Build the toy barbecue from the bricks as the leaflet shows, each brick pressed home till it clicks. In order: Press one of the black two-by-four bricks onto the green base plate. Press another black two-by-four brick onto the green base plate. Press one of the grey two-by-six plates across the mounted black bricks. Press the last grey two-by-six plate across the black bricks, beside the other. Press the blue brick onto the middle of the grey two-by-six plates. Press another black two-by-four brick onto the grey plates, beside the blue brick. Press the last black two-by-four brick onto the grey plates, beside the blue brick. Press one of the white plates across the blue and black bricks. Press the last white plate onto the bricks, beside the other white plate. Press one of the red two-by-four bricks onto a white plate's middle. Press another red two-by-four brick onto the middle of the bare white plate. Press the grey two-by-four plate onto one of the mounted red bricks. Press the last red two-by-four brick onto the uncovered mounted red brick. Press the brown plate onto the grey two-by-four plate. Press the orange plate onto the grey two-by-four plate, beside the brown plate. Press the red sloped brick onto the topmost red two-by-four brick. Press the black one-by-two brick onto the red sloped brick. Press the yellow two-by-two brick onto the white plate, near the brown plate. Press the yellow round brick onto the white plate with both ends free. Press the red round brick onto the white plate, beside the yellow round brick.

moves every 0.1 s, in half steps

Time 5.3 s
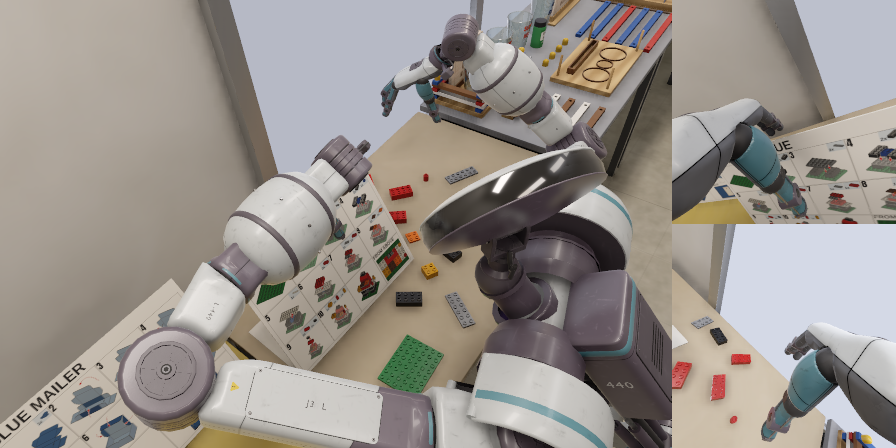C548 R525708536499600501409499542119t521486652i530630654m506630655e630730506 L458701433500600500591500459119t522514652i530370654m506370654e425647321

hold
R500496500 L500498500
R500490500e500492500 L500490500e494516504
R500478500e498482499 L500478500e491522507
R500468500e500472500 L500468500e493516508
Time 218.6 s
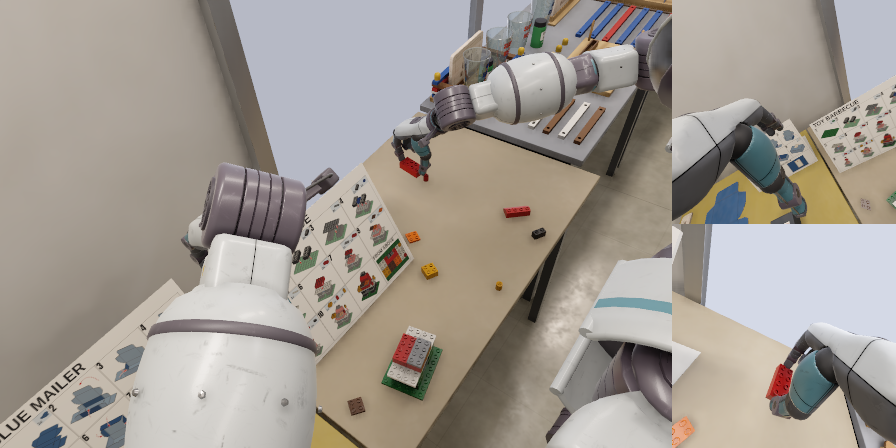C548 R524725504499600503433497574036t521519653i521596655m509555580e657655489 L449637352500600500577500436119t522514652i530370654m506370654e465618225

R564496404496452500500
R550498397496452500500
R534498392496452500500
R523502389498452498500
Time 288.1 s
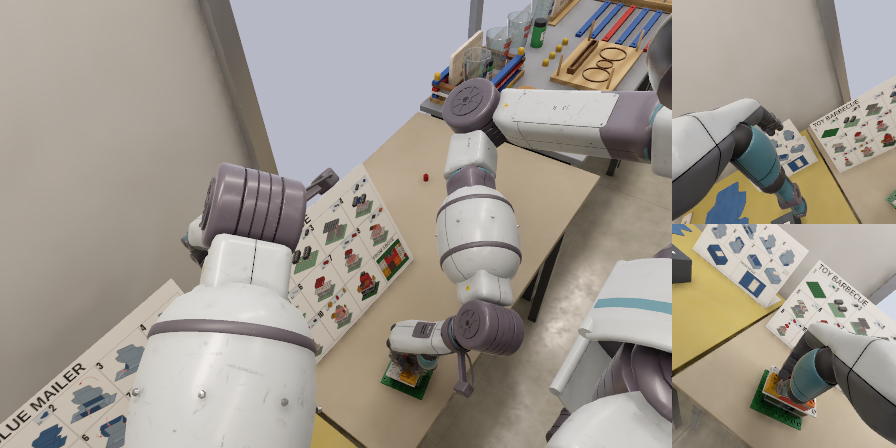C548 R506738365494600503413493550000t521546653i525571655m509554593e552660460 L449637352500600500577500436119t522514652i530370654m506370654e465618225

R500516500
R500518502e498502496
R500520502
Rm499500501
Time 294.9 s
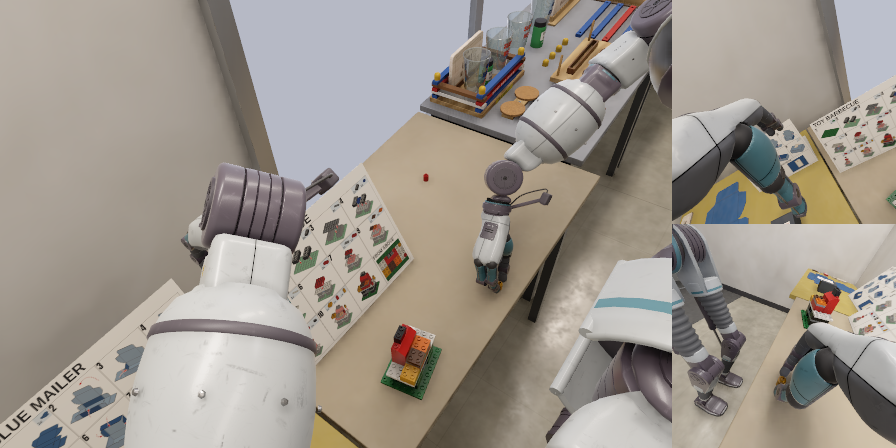C548 R564756425517597480435496424005t522540653i524576655m508554593e653640493 L449638352500600500577500436119t522514652i530370654m506370654e465618225

Rt499504500i500494500
Rt500501499i500498499
Rt500505498i500495498m500500498
Rt501509497i501491497m501500496
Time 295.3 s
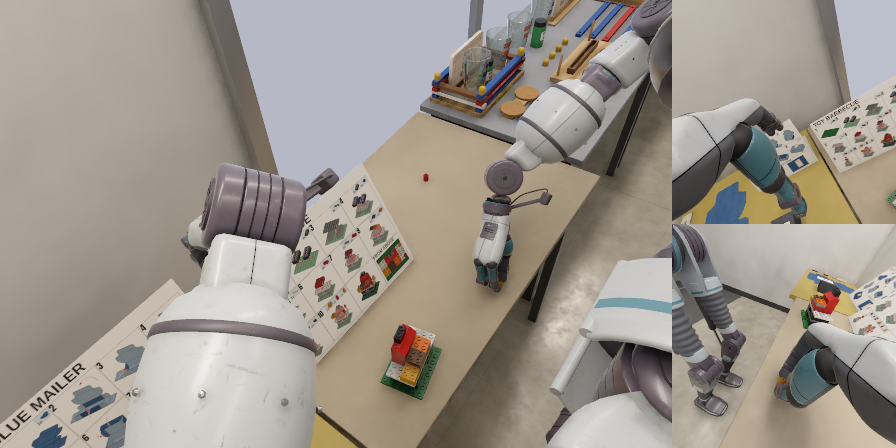C548 R564756425517597480435496424003t521540653i524573655m508554592e653640493 L449638352500600500577500436119t522514652i530370654m506370654e465618225

Rt501510497i501491497
Ri501490497m500500496
Rt501510498m500500496
Rm500500496
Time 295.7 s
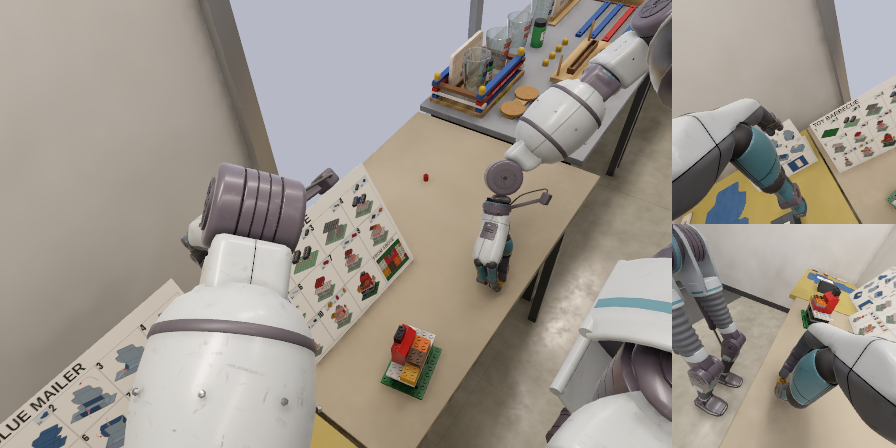C548 R564756425517597480435496424001t521541653i524572655m509555588e653640493 L449638352500600500577500436119t522514652i530370654m506370654e465618225

Rm500500496
hold
Rm500500496
R496496498500502500500
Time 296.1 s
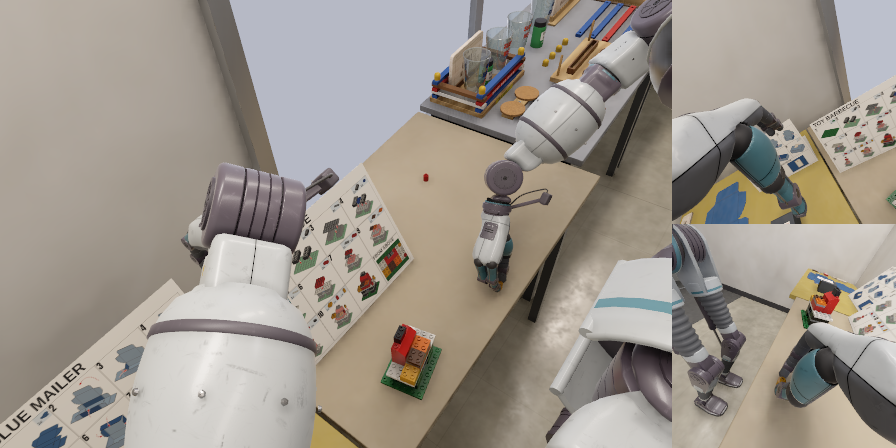C548 R564756425517597480435496424001t521542653i524573655m509555583e653640493 L449638352500600500577500436119t522514652i530370654m506370654e465618225

R492490496500504500500m500500496
R477472487500508500500
R459452478500514500500
R436426464500524500500
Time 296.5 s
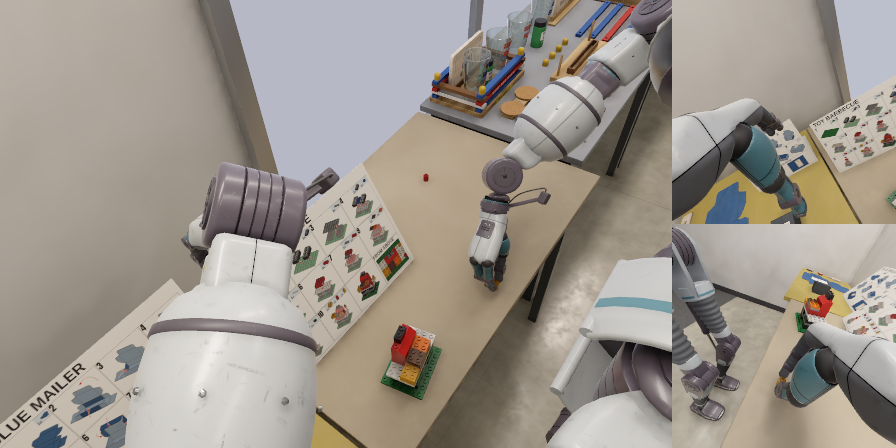C548 R560751423516597480431496428001t521542653i524573655m509555579e652638493 L449637352500600500577500436119t522514652i530370654m506370654e465618225

R420412457500530500500e469472508
R411408451500534500500e459472510
R411414451500534500500e453482509
R407430446500536502500e454516503
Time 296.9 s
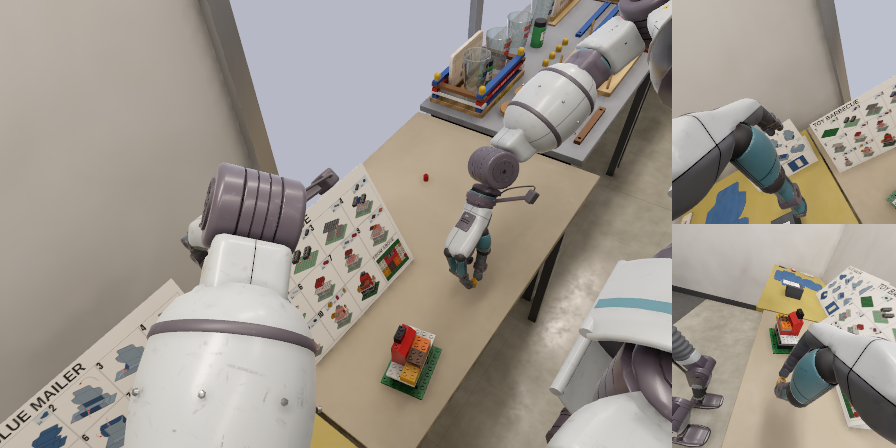C548 R543733413512597477417497444001t521542653i524573655m509555579e644632495 L449638352500600500577500436119t522514652i530370654m506370654e465618225

R405450446500536502500e452552499
R403474446500538502500e440572494
R403494446500538502500e426578490
R407514448500538502500e423586483
